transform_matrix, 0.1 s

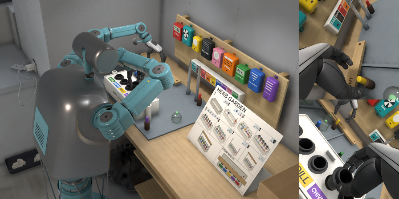R 429 144 162, -1 0 -100, 97 26 -1, 34, tips 15 20 124, 23 69 126, 6 70 125. L 683 361 113, 0 0 -100, -70 71 0, 58, tips 15 -10 124, 24 -83 125, 7 -84 125. Base. Camera -351 -1320 1193, 42 71 -57, 86 -50 1
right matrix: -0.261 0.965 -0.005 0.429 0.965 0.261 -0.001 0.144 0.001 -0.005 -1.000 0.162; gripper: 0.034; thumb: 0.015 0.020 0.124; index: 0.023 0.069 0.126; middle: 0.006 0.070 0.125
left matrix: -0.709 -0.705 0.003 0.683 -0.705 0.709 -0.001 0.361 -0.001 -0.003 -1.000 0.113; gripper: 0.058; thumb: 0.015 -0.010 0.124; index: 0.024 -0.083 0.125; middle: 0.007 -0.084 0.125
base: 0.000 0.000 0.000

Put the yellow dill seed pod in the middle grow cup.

right matrix: -0.261 0.965 0.006 0.431 0.965 0.261 0.002 0.145 0.001 0.007 -1.000 0.161; gripper: 0.020; thumb: 0.016 0.030 0.122; index: 0.023 0.064 0.125; middle: 0.006 0.065 0.124
left matrix: -0.709 -0.706 0.004 0.683 -0.706 0.709 0.000 0.361 -0.003 -0.002 -1.000 0.112; gripper: 0.054; thumb: 0.015 -0.014 0.124; index: 0.024 -0.080 0.125; middle: 0.007 -0.082 0.125
